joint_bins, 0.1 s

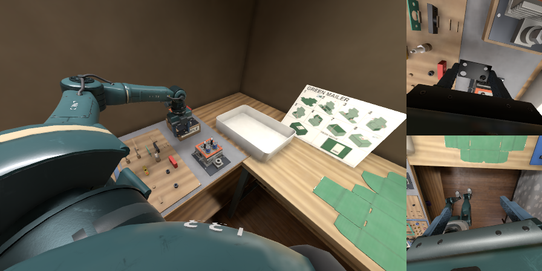R joints -13 131 40 98 -46 102 -148, 367 -310 493, 0 0 -100, 0 -100 0, 110. L joints 90 71 -107 84 -89 73 87, 452 475 118, -1 1 -100, 96 -27 -1, 65. Torso joints 476. Base. Head 38 42. Camera 95 52 581, 58 46 -67, 62 -79 0

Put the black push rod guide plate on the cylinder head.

128 128 128 128 128 128 128 255 129 121 130 133 127 131 139 143 128 128 128 128 128 128
